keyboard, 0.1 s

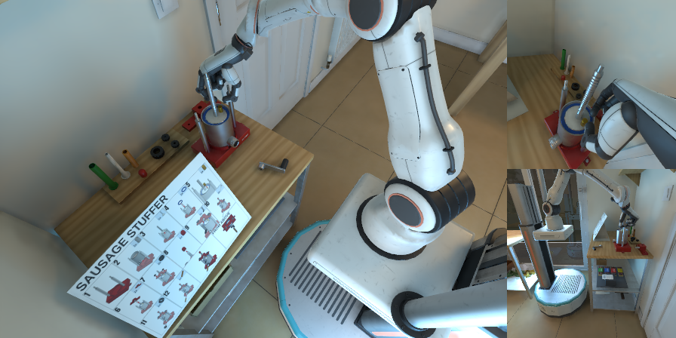R -148 662 664, -3 97 -25, -99 1 17, 7, tips 25 45 153, 26 83 155, 9 64 90, -14 61 80, -31 59 72. Base. Camera 1614, -4 86 52, 100 5 0

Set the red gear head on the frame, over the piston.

> middle 0 -1 5 ring 0 -1 3 little 0 -1 3
